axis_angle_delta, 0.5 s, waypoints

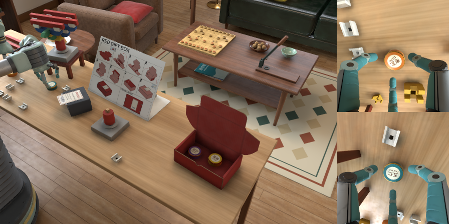R 561 -146 792, 15 -5 -99, -93 33 -16, 78, tips 0 -47 147, 41 24 146, -41 24 146. L 538 149 793, -10 -11 -99, -37 93 -6, 77, tips 0 47 147, 41 -24 146, -40 -23 146. Base. Camera -301 -1408 1806, 64 38 -67, 51 -86 0

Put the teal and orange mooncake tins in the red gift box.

right position: 0.1 0.0 -3.0; rotation: -0.53 -0.28 -0.80 0.1; gripper: 7.6; thumb: 0.0 0.1 -0.1; index: 0.0 -0.1 0.0; middle: 0.0 -0.1 0.0
left position: 0.0 0.0 -3.1; rotation: -0.46 -0.89 -0.03 0.1; gripper: 7.6; thumb: 0.0 -0.1 -0.1; index: 0.0 0.1 0.0; middle: 0.0 0.0 0.0
